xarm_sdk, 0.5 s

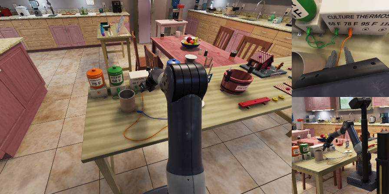R 691 -22 81, 56 21 -80, 38 -92 2, 27. Base. Head -14 40. Camera 24 132 588, 74 -19 -64, -24 -97 0
arm.set_servo_cartesian([691.2, -21.6, 81.0, 178.6, -36.8, 23.2])
arm.set_gripper_position(211)
base.move(0.0, 0.0, 0.0)
head.move(-14.1, 39.8)

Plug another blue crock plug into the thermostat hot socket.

arm.set_servo_cartesian([630.1, -4.3, 72.9, 179.0, -38.8, 44.8])
base.move(-0.1, 0.0, 0.0)
head.move(-14.3, 39.8)
